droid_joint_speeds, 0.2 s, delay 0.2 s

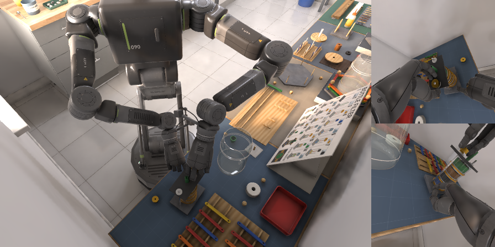R joints 71 1 -121 88 -165 68 -68, 432 97 10, 20 5 -98, 96 20 20, 0, tips 32 78 95, 29 110 121, 6 40 64, -10 37 59, -22 37 54. L joints 79 46 -91 103 56 -53 42, 512 144 171, 0 0 -100, -90 43 0, 34, tips 15 -22 125, 24 -70 125, 6 -71 126, -9 -41 66, -21 -39 60. Torso joints 374. Base. Camera 865 92 893, -61 4 -79, 9 100 -2

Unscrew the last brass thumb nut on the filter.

[0.00, 0.00, 0.00, 0.00, 0.00, 0.00, 0.00, 1.00, 0.000, 0.000, 0.000, -0.005, 0.006, 0.000, 0.000, 0.000, 0.000, 0.000, 0.000, 0.000, 0.000, 0.000, 0.000, 0.00, 0.00, 0.00, 0.00, 0.00, 0.00, 0.00, 0.64, 0.000, 0.000, 0.000, 0.000, 0.000, 0.000, 0.000, 0.000, 0.000, 0.000, 0.000, 0.000, 0.000, 0.000, 0.000, 0.000, 0.000, 0.000, 0.00]
